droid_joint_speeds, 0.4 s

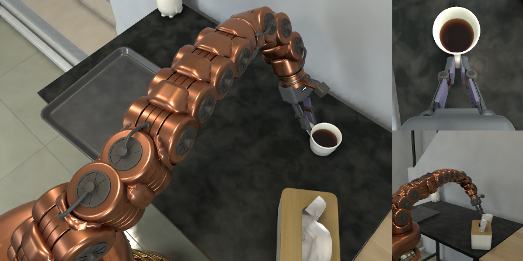R joints 10 26 -11 7 -28 28 -68, 733 -105 62, -5 -57 -82, -100 9 0, 10. Torso joints 570. Camera 150 -307 929, 35 40 -85, 69 -72 -5

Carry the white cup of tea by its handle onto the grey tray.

[0.00, 0.00, 0.00, 0.00, 0.01, 0.00, -0.01, 1.00, 0.000]
